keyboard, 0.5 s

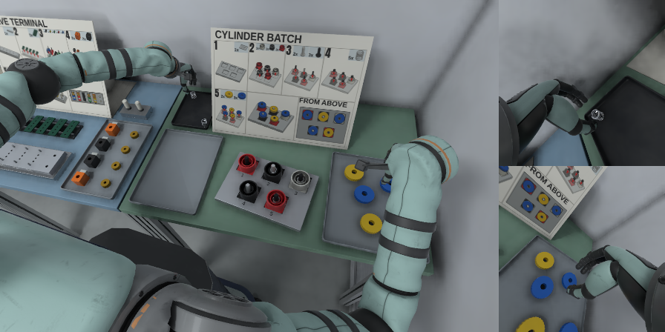R 270 540 321, 0 100 0, 47 0 88, 32, tips 13 17 105, 20 62 106, 6 62 105. L -254 610 738, 0 100 0, -22 0 -98, 37, tips 13 -15 104, 20 -64 106, 6 -64 105. Base. Camera 661, -7 83 55, 100 8 0

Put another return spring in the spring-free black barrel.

L> f12 s1 e1 x22 thumb 0 -11 0 index 0 12 0 middle 0 11 0
